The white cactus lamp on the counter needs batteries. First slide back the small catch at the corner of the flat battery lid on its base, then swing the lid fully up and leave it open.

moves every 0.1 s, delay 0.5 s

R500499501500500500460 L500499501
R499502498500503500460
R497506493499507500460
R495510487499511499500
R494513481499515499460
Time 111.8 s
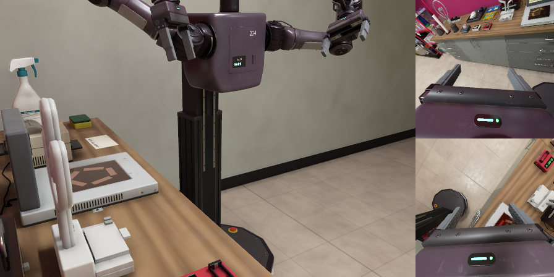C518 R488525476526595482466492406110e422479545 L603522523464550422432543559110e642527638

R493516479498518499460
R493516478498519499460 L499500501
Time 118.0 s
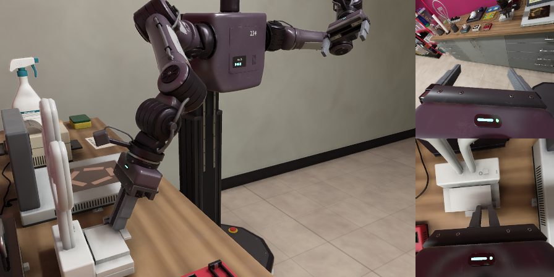C518 R458594397461590479453500588015e472502480 L603522523464551422432543559110e642527639

hold
hold
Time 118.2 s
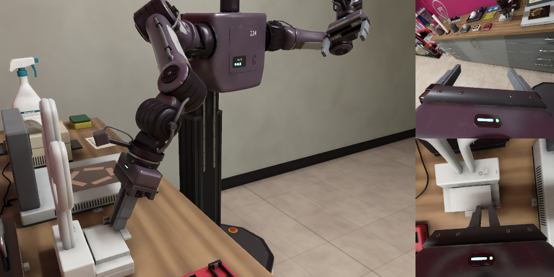C518 R458594397461590479453500588016e472502480 L603522523464551422432543559110e642527639

hold
hold
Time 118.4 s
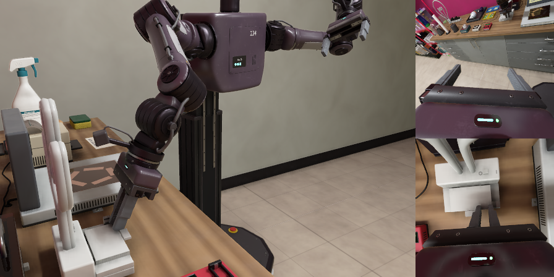C518 R458594397461590479453500588016e472503480 L603522523464551422432543559110e642527639

hold
R500500501500500500512
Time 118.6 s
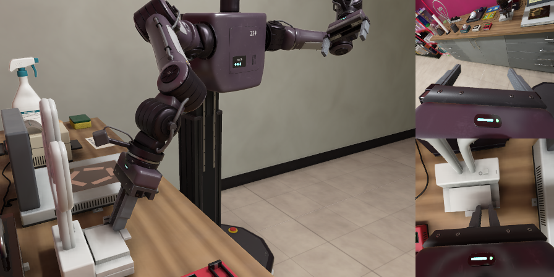C518 R458594397461590479453500588011e472503480 L603522523464551422432543559110e642527639

hold
hold
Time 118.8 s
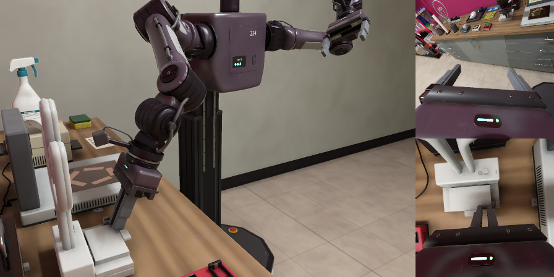C518 R458594397462590479453500588011e472503480 L603522523464551422432543559110e642527639

hold
hold
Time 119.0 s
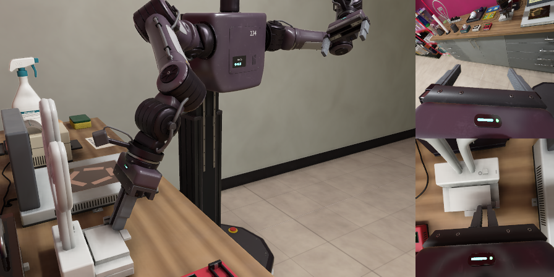C518 R458594397462590479453500588011e472503480 L603522523464551422432543559110e642527639

hold
hold
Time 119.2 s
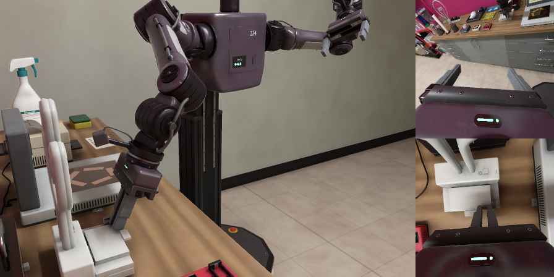C518 R458594397461590479453500588011e472503480 L603522523464551422432543559110e642527639

hold
hold
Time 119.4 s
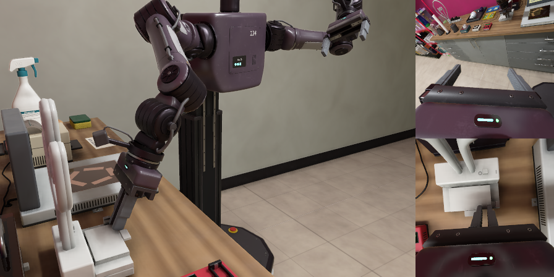C518 R459594397461590479453500588013e472503480 L603522523464551422432543559110e642527639

hold
hold
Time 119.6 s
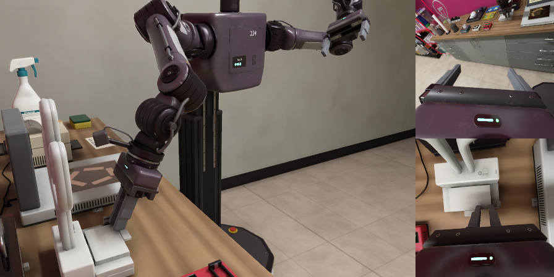C518 R459594397461590479453500588019e472503480 L603522523464551422432543559110e642527639

hold
hold
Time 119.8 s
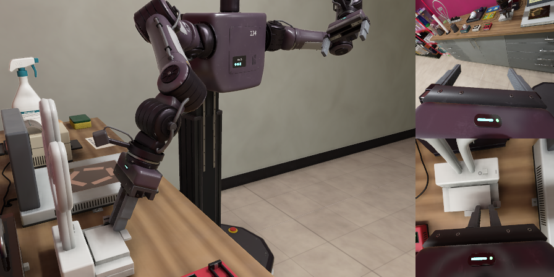C518 R459594397461590479453500588019e472503480 L603522523464551422432543559110e642527639

hold
hold
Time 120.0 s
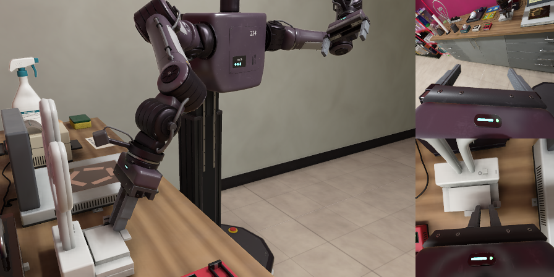C518 R459594397461590479453500588019e472503480 L603522523464551422432543559110e642527639

hold
hold
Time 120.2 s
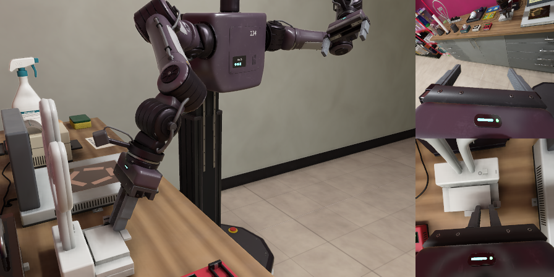C518 R459594397461590479453500588019e472503480 L603522523464551422432543559110e642527639

hold
hold
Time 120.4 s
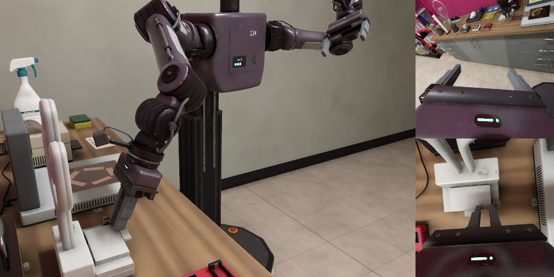C518 R459594397461590479453500588019e472503480 L603522523464551422432543559110e642527639

hold
hold
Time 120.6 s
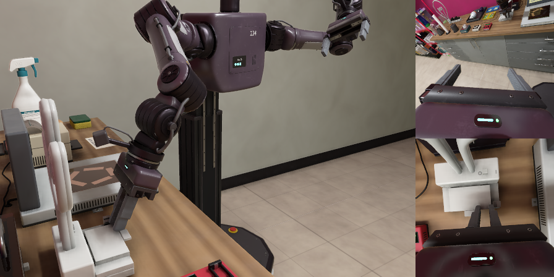C518 R459594397461590479453500588019e472503480 L603522523464551422432543559110e642527639

hold
hold
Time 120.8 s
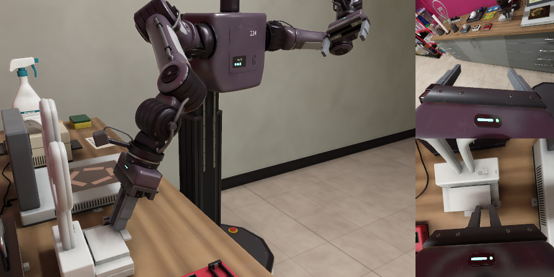C518 R459594397461590479453500588019e472503480 L603522523464551422432543559110e642527639

hold
hold
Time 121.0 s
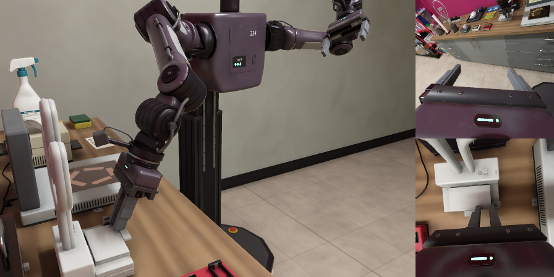C518 R459594397461590479453500588019e472503480 L603522523464551422432543559110e642527639

hold
hold
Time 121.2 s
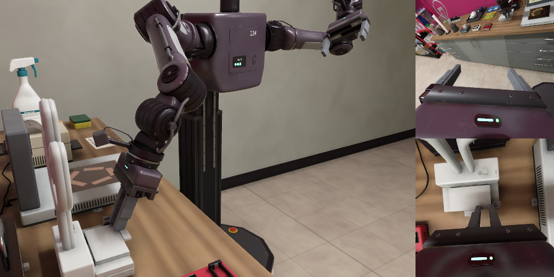C518 R459594397461590479453500588019e472503480 L603522523464551422432543559110e642527639

hold
hold
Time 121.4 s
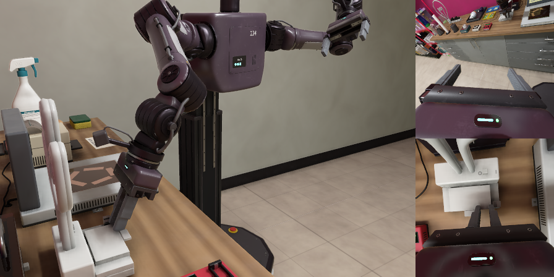C518 R459594397461590479453500588019e472503480 L603522523464551422432543559110e642527639

hold
hold
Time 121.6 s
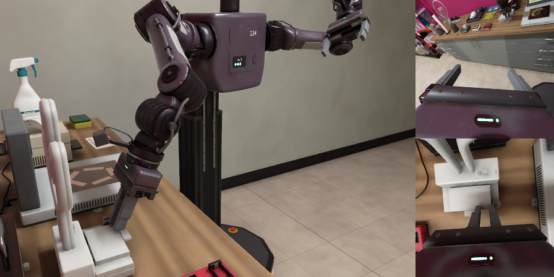C518 R459594397461590479453500588019e472503480 L603522523464551422432543559110e642527639

hold
hold
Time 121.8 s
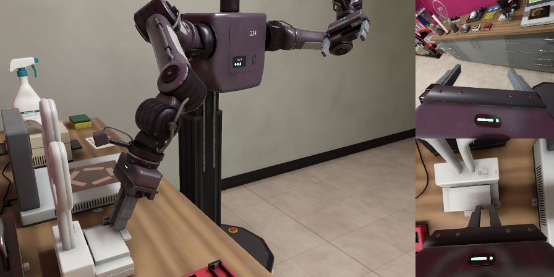C518 R459594397461590479453500588019e472503480 L603522523464551422432543559110e642527639

hold
hold
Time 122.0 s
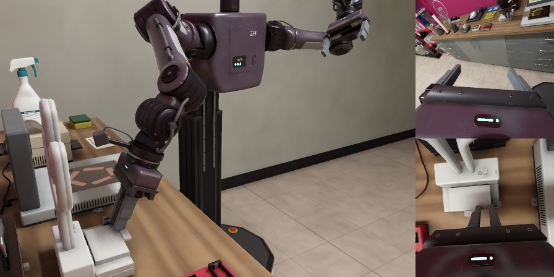C518 R459594397461590479453500588019e472503480 L603522523464551422432543559110e642527639

hold
hold
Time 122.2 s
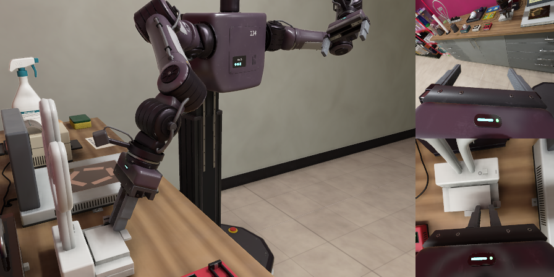C518 R459594397461590479453500588019e472503480 L603522523464551422432543559110e642527639

hold
hold
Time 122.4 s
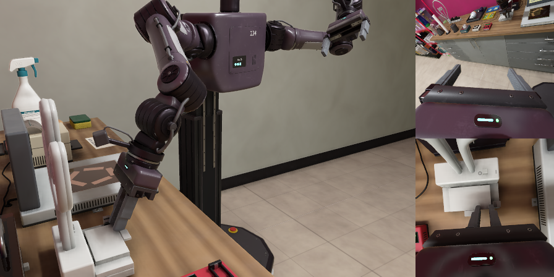C518 R459594397461590479453500588019e472503480 L603522523464551422432543559110e642527639

hold
hold
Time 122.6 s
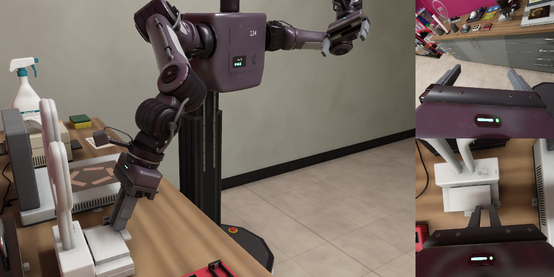C518 R459594397461590479453500588019e472503480 L603522523464551422432543559110e642527639

hold
hold
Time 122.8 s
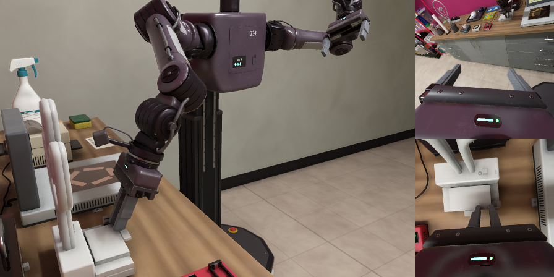C518 R459594397461590479453500588019e472503480 L603522523464551422432543559110e642527639

hold
hold
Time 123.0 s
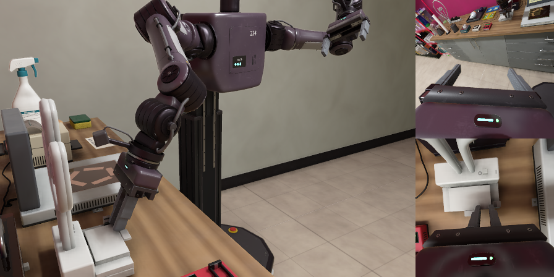C518 R459594397461590479453500588019e472503480 L603522523464551422432543559110e642527639

hold
hold
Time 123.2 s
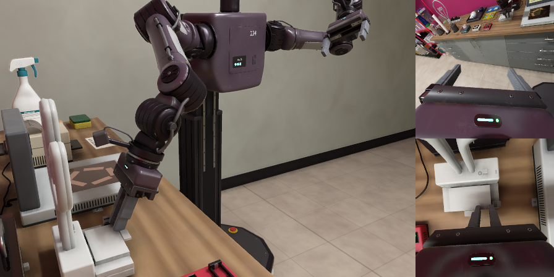C518 R459594397461590479453500588019e472503480 L603522523464551422432543559110e642527639

hold
hold
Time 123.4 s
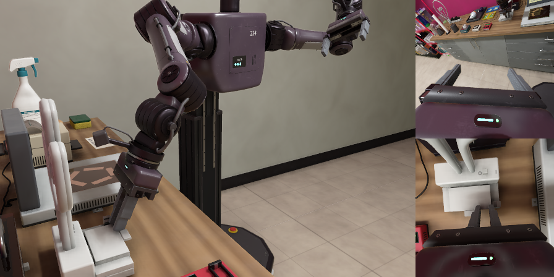C518 R459594397461590479453500588019e472503480 L603522523464551422432543559110e642527639

hold
hold
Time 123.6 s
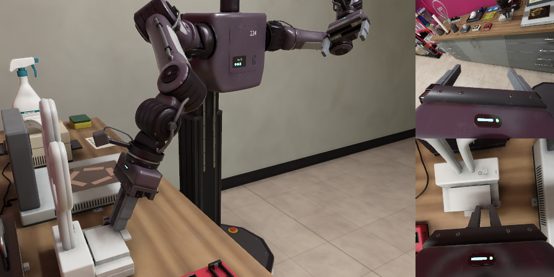C518 R459594397461590479453500588019e472503480 L603522523464551422432543559110e642527639

hold
R500500502500500500491
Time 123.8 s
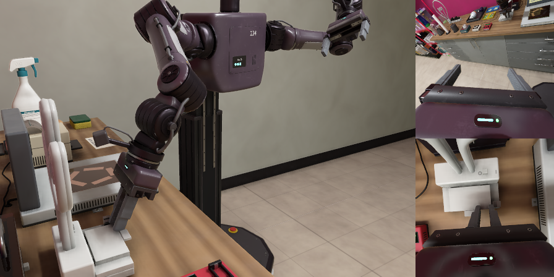C518 R459594397461590479453500588019e472503480 L603522523464551422432543559110e642527639

R500500502500500500491
R500500502500500500491
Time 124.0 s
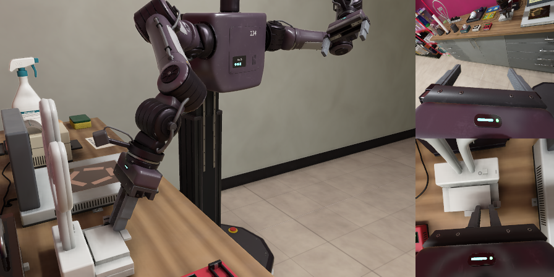C518 R459594397461590479453500588019e472503480 L603522523464551422432543559110e642527639

hold
hold
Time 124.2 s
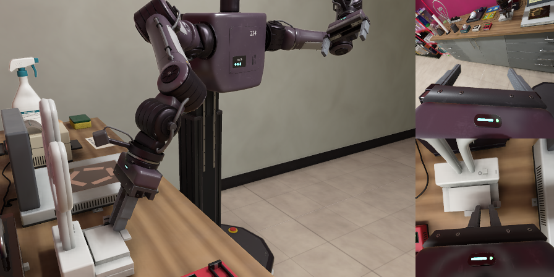C518 R459594397461590479453500588019e472503480 L603522523464551422432543559110e642527639

R500500501499500500503
R501498502499498500491
